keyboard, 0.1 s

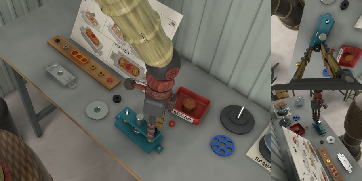R 84 779 499, 0 100 0, 33 0 95, 34. Camera 867, 3 77 64, 100 -4 0

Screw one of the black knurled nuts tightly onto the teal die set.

> q13
